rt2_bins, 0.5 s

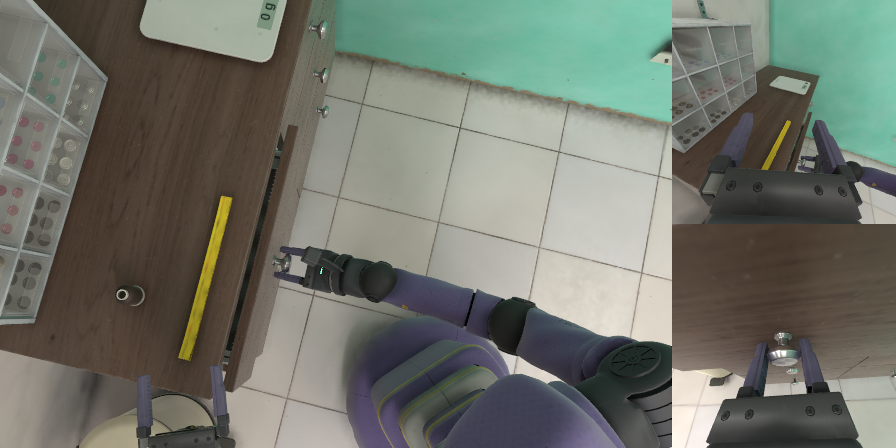R 447 120 67, 65 65 -40, 71 -70 0, 34. L 356 276 429, 91 -41 -7, -42 -91 -5, 68. Camera 333 92 1098, 12 -8 -99, -53 -85 0

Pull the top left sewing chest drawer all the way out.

0 70 70 129 128 128 128 254 128 127 128 128 128 128 0
